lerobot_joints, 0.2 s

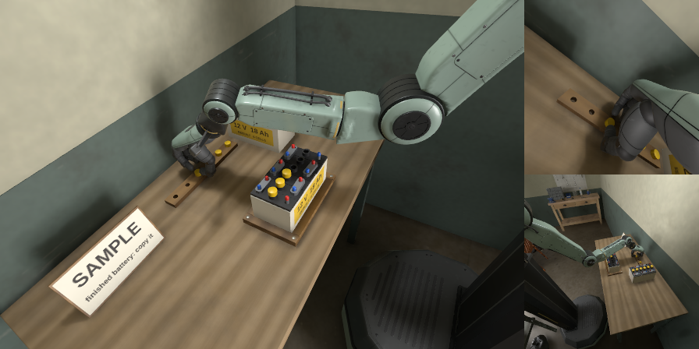R joints -20 24 73 -13 -63 22, 716 209 18, 0 0 -100, 100 1 0, 12, tips 22 34 128, 23 79 131, 8 52 89, -13 49 80. Torso joints 678. Base. Camera 239 571 539, 42 -58 -70, -85 -52 -9
{"j1.pos": -20.2, "j2.pos": 24.5, "j3.pos": 73.4, "j4.pos": -13.2, "j5.pos": -63.0, "j6.pos": 22.2, "grip.pos": 11, "thumb_x.pos": 21.8, "thumb_y.pos": 34.0, "thumb_z.pos": 128.2, "index_x.pos": 23.2, "index_y.pos": 78.7, "index_z.pos": 130.5, "middle_x.pos": 7.7, "middle_y.pos": 52.1, "middle_z.pos": 89.2, "ring_x.pos": -13.3, "ring_y.pos": 48.7, "ring_z.pos": 79.9, "t1.pos": 677.8, "forward.pos": 0.0, "left.pos": 0.0, "turn_left.pos": 0.0}

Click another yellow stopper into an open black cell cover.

{"j1.pos": -20.3, "j2.pos": 24.5, "j3.pos": 73.1, "j4.pos": -13.3, "j5.pos": -62.8, "j6.pos": 22.3, "grip.pos": 11, "thumb_x.pos": 21.9, "thumb_y.pos": 34.0, "thumb_z.pos": 128.2, "index_x.pos": 23.1, "index_y.pos": 78.5, "index_z.pos": 130.4, "middle_x.pos": 7.4, "middle_y.pos": 52.3, "middle_z.pos": 89.1, "ring_x.pos": -13.3, "ring_y.pos": 48.8, "ring_z.pos": 79.1, "t1.pos": 677.8, "forward.pos": 0.1, "left.pos": 0.0, "turn_left.pos": 0.0}
